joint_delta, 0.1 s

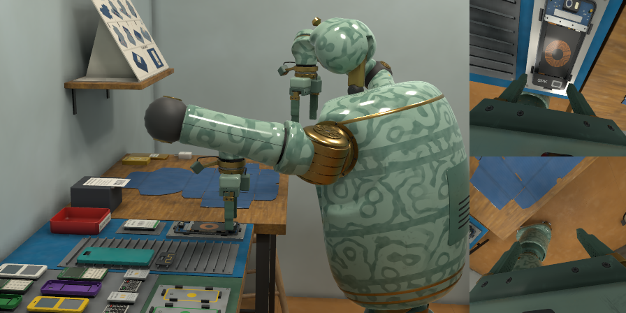R joints 136 63 -85 125 -111 137 -165, 394 -268 232, 0 0 -100, 0 -100 0, 110. L joints 124 37 -111 132 119 -87 143, 398 130 38, 0 0 -100, 44 -90 0, 79. Torso joints 181. Base. Camera -394 1418 548, 51 -83 -23, -85 -52 1

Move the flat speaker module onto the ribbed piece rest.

R500501500500501500500500 L492490501497491507506500 B500500500
